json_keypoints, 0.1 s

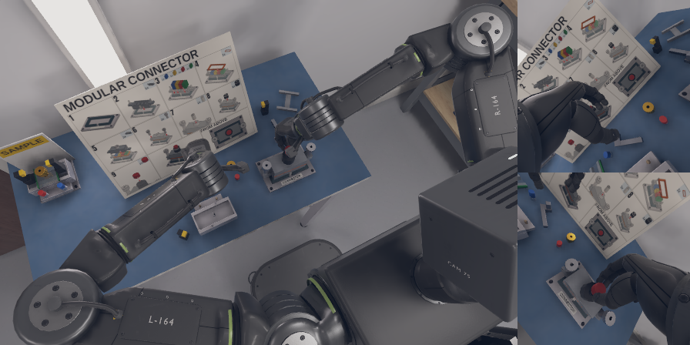R 411 -3 974, -28 -7 -96, 93 23 -29, 16, tips 12 26 105, 20 54 105, 5 54 105, -9 35 47, -18 35 42. L 464 201 976, 0 0 -100, -99 10 0, 45, tips 13 -11 104, 20 -68 105, 5 -68 105, -8 -34 55, -18 -33 50. Base. Camera 151 245 1711, 30 -19 -94, -44 -90 4
{"right": {"points": [445.5, 5.7, 1088.6, 394.9, -7.2, 979.1, 428.0, 1.1, 968.6], "thumb": [12.2, 25.7, 104.7], "index": [20.0, 53.6, 105.5], "middle": [5.3, 54.5, 105.3], "ring": [-8.8, 35.5, 47.3], "little": [-18.3, 35.0, 42.4]}, "left": {"points": [463.4, 200.9, 1096.4, 431.5, 203.9, 976.3, 495.9, 197.2, 976.5], "thumb": [12.7, -10.6, 104.3], "index": [19.6, -67.6, 105.3], "middle": [4.8, -68.3, 105.3], "ring": [-8.0, -34.0, 55.4], "little": [-18.1, -32.9, 50.3]}, "base": [0.0, 0.0, 0.000]}

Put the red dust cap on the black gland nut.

{"right": {"points": [445.3, 5.4, 1085.7, 401.5, -5.5, 974.1, 420.7, -0.7, 968.0], "thumb": [14.5, 42.1, 99.1], "index": [18.5, 44.7, 102.8], "middle": [5.1, 46.5, 102.3], "ring": [-9.0, 35.6, 47.2], "little": [-17.8, 34.6, 42.7]}, "left": {"points": [463.4, 200.6, 1096.4, 431.3, 203.9, 976.3, 496.0, 197.2, 976.5], "thumb": [13.0, -10.4, 104.4], "index": [19.7, -67.5, 105.3], "middle": [5.0, -67.7, 105.3], "ring": [-8.0, -34.0, 55.2], "little": [-17.9, -32.9, 49.6]}, "base": [0.1, -0.1, 0.000]}
